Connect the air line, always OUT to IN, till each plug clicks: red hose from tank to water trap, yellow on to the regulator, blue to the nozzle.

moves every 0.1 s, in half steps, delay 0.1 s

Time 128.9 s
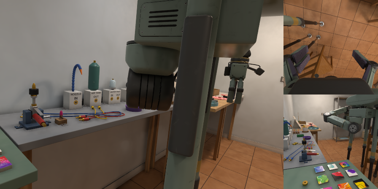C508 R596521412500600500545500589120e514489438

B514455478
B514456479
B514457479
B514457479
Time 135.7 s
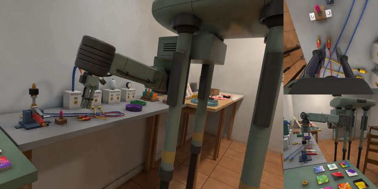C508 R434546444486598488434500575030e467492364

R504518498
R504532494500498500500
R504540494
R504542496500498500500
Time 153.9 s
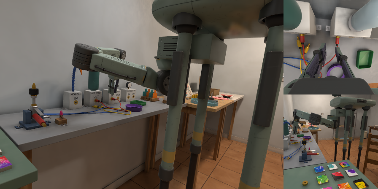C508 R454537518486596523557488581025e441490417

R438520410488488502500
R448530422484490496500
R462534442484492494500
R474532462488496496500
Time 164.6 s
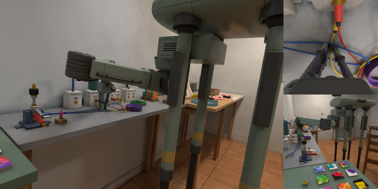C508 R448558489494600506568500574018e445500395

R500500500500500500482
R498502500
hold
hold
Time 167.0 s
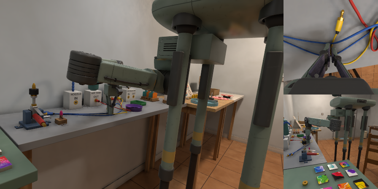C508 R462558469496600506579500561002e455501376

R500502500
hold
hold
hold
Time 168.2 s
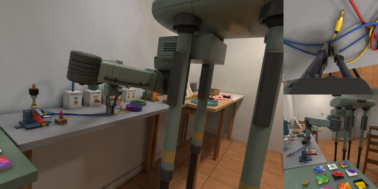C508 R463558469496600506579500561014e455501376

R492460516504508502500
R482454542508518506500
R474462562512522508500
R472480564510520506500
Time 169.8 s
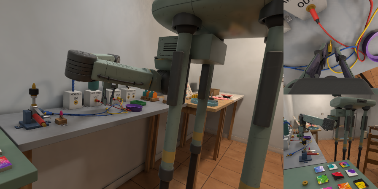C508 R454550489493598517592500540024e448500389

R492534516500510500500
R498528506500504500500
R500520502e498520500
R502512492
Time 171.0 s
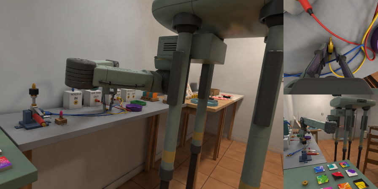C508 R455558485494598517594500533023e449506385

R500502500
hold
hold
hold
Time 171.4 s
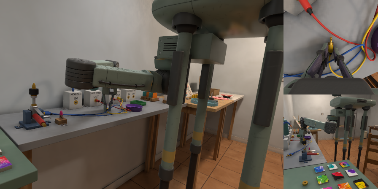C508 R455558485494598517594500533015e449506385

hold
hold
hold
hold
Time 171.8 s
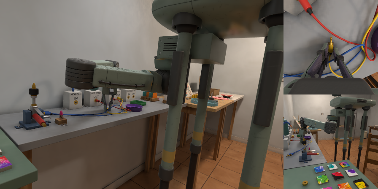C508 R455558485494598517594500533014e449506385

hold
R502480502
R504456506
R512434524502494504500
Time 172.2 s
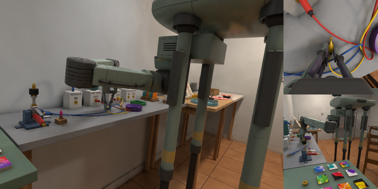C508 R455555485494598517594500533014e449505385

R524422548504488508500
R536428568508482512500
R544438580512480514500
R548458588514480508500
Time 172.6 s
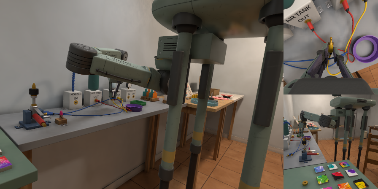C508 R461539497485597520590505543014e446494396

R552474596516478500500
R552490598516478492500
R552498598514478488500
R554500598510478486500
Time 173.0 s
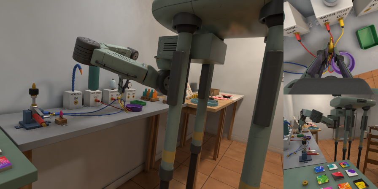C508 R472534518482595527582499558014e442485418

R554502596508478484500
R554510596502480482500
R554520594494482482500
R552530594490482484500
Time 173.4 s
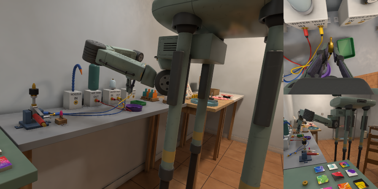C508 R484536539489596527571488570014e443483442

R546540588490484488500
R526550574494488494500
R506554556498494498500
R494544534
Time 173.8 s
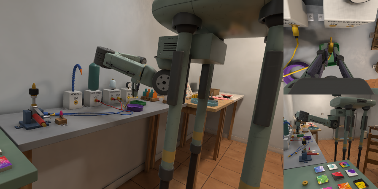C508 R492545556493598519562489578014e450486465

R490530516
R492514506502500500500
hold
hold
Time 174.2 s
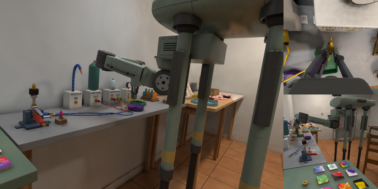C508 R491550560494598520562488578014e451490469

hold
R492500502500498500500
R486500504500496498500
R486500504
R490500506
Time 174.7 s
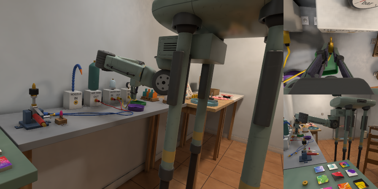C508 R489550560494598520561488579014e450490469

R488500510
R486500512500500502500
R484500512
R484500512502500502500
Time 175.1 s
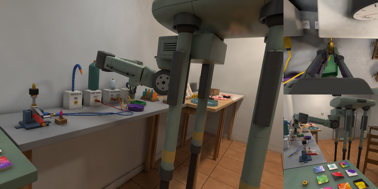C508 R487550562494598520560488579014e451490469

R482500516
R476500518
R476500520504500504500
R472502524506498506500
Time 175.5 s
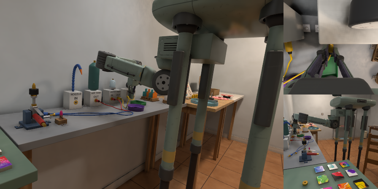C508 R485550564494598519560488579014e451491470

R470502524
hold
R476502520508500506500
R480502516
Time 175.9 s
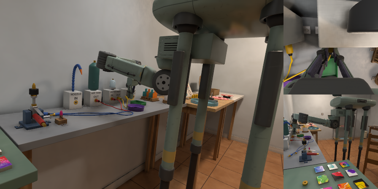C508 R484550565494598518560489579014e451491471

R488502510506500504500
R496502502504500502500
R502502498
R506502494500500500500
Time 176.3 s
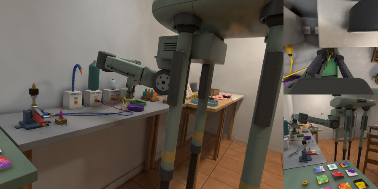C508 R484550565494598519561488579014e451491470

hold
hold
hold
hold
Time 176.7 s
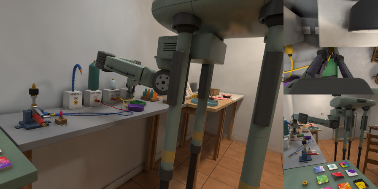C508 R484550565494598520561488579014e451491470

R506500496498500498516
R502500498
R496500502500500500500
hold
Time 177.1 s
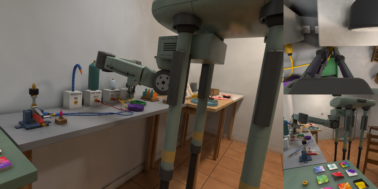C508 R484550564494598520561488579019e451491470

hold
hold
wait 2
R504482494
R508458484500498500500
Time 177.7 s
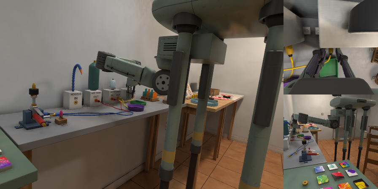C508 R484550564494598520561488579030e451491470

R508436464500494500500
R500424444500488500491e488468454
R476442424502482500500e478474428
R452472410506478500500
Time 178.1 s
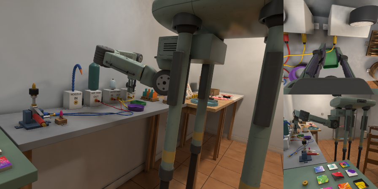C508 R484536555493598520556487582028e450485464

R440486402508474502500
R438490402508470502500
R438492404510468504500
R438494404510468504500
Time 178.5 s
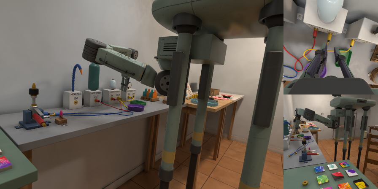C508 R472532535487596525538482591021e444482440

R438498402508466502500
R440500406506466502500
R440500408504466500500
R440500404502464498500
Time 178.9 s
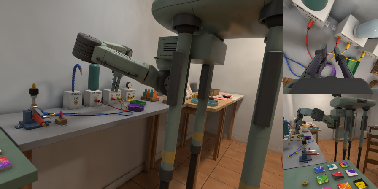C508 R458532514478594527515476596021e444482415

R442500406500462496500
R442502406500462496500
R440502406500464498500
R442500408500464498500
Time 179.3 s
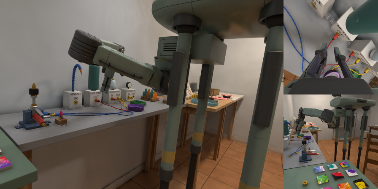C508 R445532493474594521487475596021e450483393

R440500406498464496500
R442502406494466494500
R442508408490466492500
R440512412488466488500e522502470
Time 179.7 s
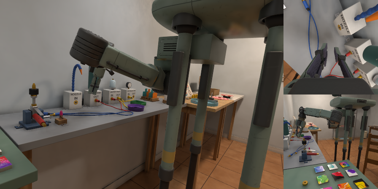C508 R432532472473595512461478589021e458485377

R434522416486468486500e510506486
R428532420484468486500
R424536430484472488500
R420536436486474490500
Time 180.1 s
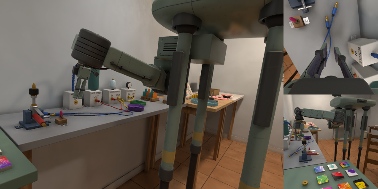C508 R418538454482598497439492579021e461487372

R428536446488480494500
R440536458492484498500
R460530472496490500500
R480522486498496502500
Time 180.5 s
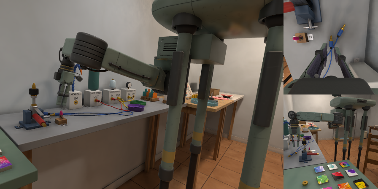C508 R403545443488599487428500569021e459489374

R492512496
hold
R500500502
R500500500
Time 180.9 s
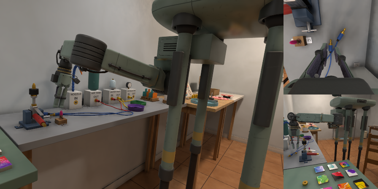C508 R402548442487598487427500569021e459490374

hold
R496504494
R490512490500502500500
R482522482500504500500
R480528478500504500500
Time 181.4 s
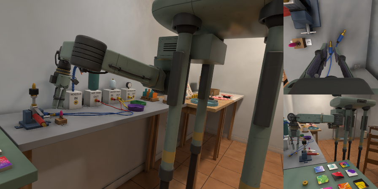C508 R400549441487598487428500570021e459491374

R486532484
R494532494
R498524498
R502514502
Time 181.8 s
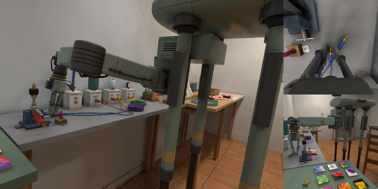C508 R398556438487598487429500570021e459494373

R508508508
R516504516
R518500520
R518498518
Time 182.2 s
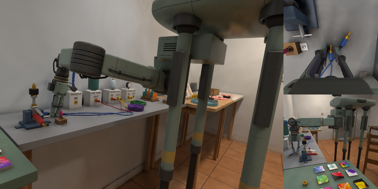C508 R400558440487598487429500570021e459495373

R520500518
R518500518
R510500512
R504500504
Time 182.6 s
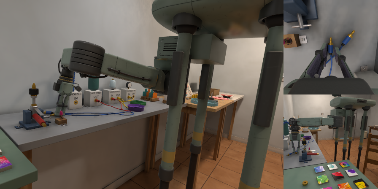C508 R404558444487598487429500570021e458494374

hold
R500500500500500500479
hold
hold
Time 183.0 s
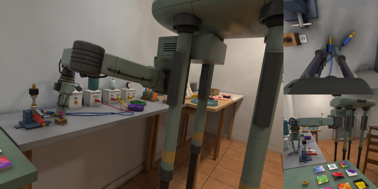C508 R404558444487598487429500570019e458494374

R500502500
hold
hold
hold
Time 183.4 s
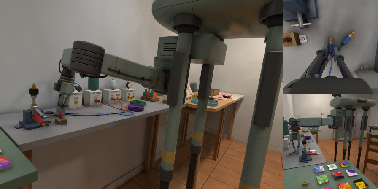C508 R404558444487598487429500570014e458494374

hold
hold
hold
R502480500
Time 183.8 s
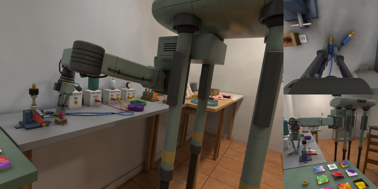C508 R404558444487598487429500570013e458494374

R508456502500502500500
R530432518502510500500
R552422536506516502500e510472498
R566426552510520506500
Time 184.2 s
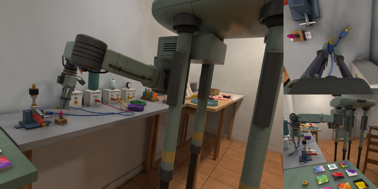C508 R408547447486598489433498574013e459490374

R574436564512522508500
R572440572512526510500
R568442578514528510500
R564448582514530510500
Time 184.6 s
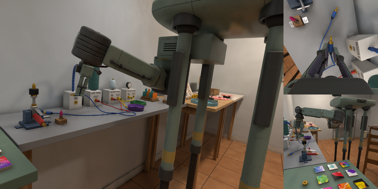C508 R424533460477597500447487584013e461485373

R564454588514532510500
R566472592512534510500
R568490594508534508500
R570498596504534504500
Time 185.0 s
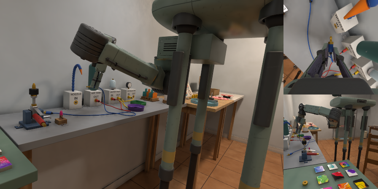C508 R438525480472595515470476593013e458482380

R568500596502534500500
R570500594502534500500
R570500594500536500500
R570500594500536500500
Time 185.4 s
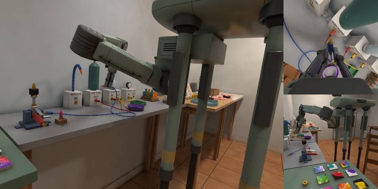C508 R453524500475594523495475597013e450479396

R570500596500536500500
R570500594500534500500
R572500594498534500500
R570502592496532498500
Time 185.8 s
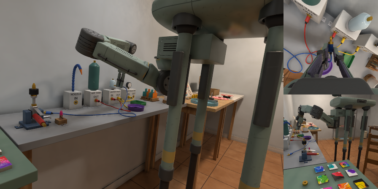C508 R469524521482595527521477595013e445476419

R568506592496532498500e494534622
R568522592494530496500e498548624
R568538590492528496500e512536618
R566544588494528498500
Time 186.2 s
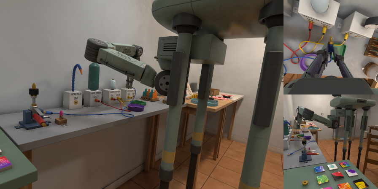C508 R484528541491596525542481589013e445481444

R566548588496526500500
R562550586498522500500
R556550584498520500500
R536554572500514500500
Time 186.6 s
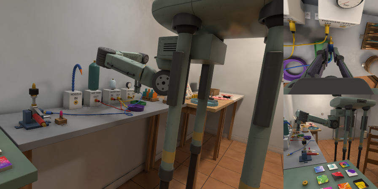C508 R498538560495597522558485580013e451486468

R514556558502508502500
R496544536
R490528518
R490512508
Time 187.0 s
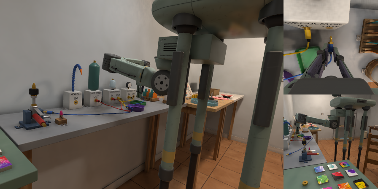C508 R501549571496597522562485577013e457492480

R496504502
hold
hold
R492498502500498498500
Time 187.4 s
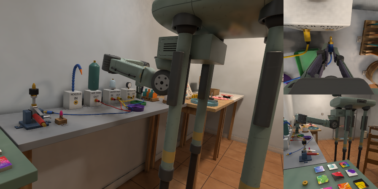C508 R500550571496597523562485577013e457493480

R486498504
R486498506
R488500508
R488500510
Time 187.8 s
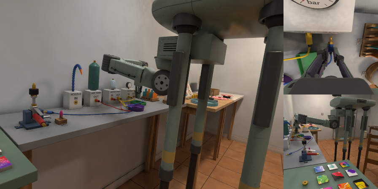C508 R498550572497597523561484578013e456493479

R486500512502498502500
R484500512
R482500514
R480502516502500502500
